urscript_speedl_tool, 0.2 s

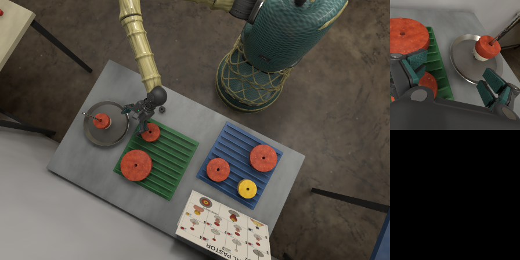R -320 1109 180, -65 65 -40, -53 -1 85, 112. Base. Camera 1229, -1 99 13, 100 1 0

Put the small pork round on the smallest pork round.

speedl(in_tool([-0.168, -0.184, -0.155, 0.65, 0.05, -0.54]), a=5)
rq_move(0)
set_base([0.000, 0.000, 0.00])
